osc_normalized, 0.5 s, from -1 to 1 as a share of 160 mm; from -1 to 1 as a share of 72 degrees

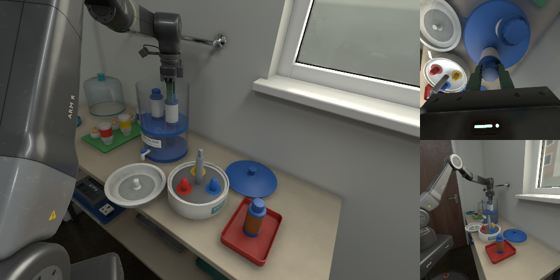R 389 544 994, 0 0 -100, 39 92 0, 31. Base. Camera 230 -165 1297, 35 76 -55, 93 -37 8

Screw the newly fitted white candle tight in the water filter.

[0.000, 0.000, -0.007, 0.004, -0.007, -0.780, 1.00, 0.000, 0.000, 0.000]
